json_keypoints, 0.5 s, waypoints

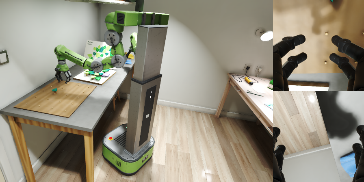R 410 -430 135, 0 1 -100, 97 24 0, 126, tips 18 -74 147, 18 74 147, -18 74 147, -18 -74 147. L 429 412 85, 0 0 -100, 89 46 0, 44, tips 18 30 147, 18 -30 146, -18 -29 146, -18 30 146. Base. Camera -820 1069 714, 53 -72 -45, -77 -63 10
{"right": {"points": [409.8, -430.3, 255.1, 338.9, -446.9, 135.0, 480.9, -412.4, 135.3], "thumb": [18.4, -73.8, 146.7], "index": [18.4, 73.7, 146.7], "middle": [-18.4, 73.7, 146.7], "ring": [-18.4, -73.7, 146.7]}, "left": {"points": [429.0, 412.2, 205.2, 457.1, 426.3, 85.0, 400.4, 396.9, 85.3], "thumb": [18.4, 29.5, 146.9], "index": [18.4, -30.3, 146.4], "middle": [-18.4, -29.3, 146.4], "ring": [-18.4, 29.6, 146.4]}, "base": [0.0, 0.0, 0.000]}

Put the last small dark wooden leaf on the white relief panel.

{"right": {"points": [409.9, -429.8, 255.3, 338.9, -446.5, 135.2, 480.9, -412.0, 135.4]}, "left": {"points": [405.7, 498.5, 195.0, 429.1, 517.9, 75.0, 382.2, 478.7, 75.0], "thumb": [18.3, 28.5, 146.9], "index": [18.4, -28.3, 146.4], "middle": [-18.4, -28.3, 146.4], "ring": [-18.4, 29.1, 146.5]}}
